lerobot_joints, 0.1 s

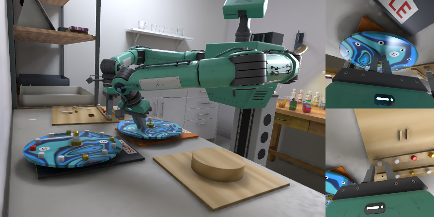R joints 93 40 -103 91 -87 79 -125, 638 -226 50, 0 0 -100, -8 -100 0, 30. L joints 87 21 -99 73 122 -86 78, 594 46 52, -47 -26 -84, 50 -87 0, 13. Torso joints 555. Base. Camera 962 800 292, -51 -84 -19, -86 50 8
{"right_j1.pos": 93.5, "right_j2.pos": 40.2, "right_j3.pos": -103.3, "right_j4.pos": 91.0, "right_j5.pos": -87.4, "right_j6.pos": 78.7, "right_j7.pos": -125.0, "right_grip.pos": 27, "left_j1.pos": 87.1, "left_j2.pos": 21.3, "left_j3.pos": -98.5, "left_j4.pos": 73.4, "left_j5.pos": 122.1, "left_j6.pos": -85.8, "left_j7.pos": 78.0, "left_grip.pos": 11, "t1.pos": 555.5, "forward.pos": 0.0, "left.pos": 0.0, "turn_left.pos": 0.0}

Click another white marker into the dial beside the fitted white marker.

{"right_j1.pos": 92.4, "right_j2.pos": 40.0, "right_j3.pos": -103.5, "right_j4.pos": 90.6, "right_j5.pos": -88.1, "right_j6.pos": 77.8, "right_j7.pos": -125.0, "right_grip.pos": 27, "left_j1.pos": 86.8, "left_j2.pos": 21.2, "left_j3.pos": -98.8, "left_j4.pos": 73.3, "left_j5.pos": 121.7, "left_j6.pos": -85.3, "left_j7.pos": 77.9, "left_grip.pos": 12, "t1.pos": 554.9, "forward.pos": 0.2, "left.pos": -0.1, "turn_left.pos": 0.0}
